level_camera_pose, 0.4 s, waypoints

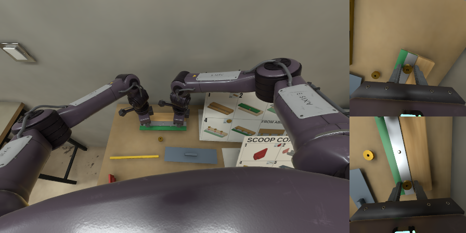R 24 701 367, 0 100 0, 14 0 99, 35. L -147 701 368, 0 100 0, -27 0 96, 34. Base. Head -8 60. Camera 1583, 0 87 50, 100 0 0
R506675342500600500514500599035 L463675342500600500473500596034 B500500500 E500500

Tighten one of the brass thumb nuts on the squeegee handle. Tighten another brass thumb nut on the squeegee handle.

R506675342500600500441500581013 L463675342500600500413500550013 E499500
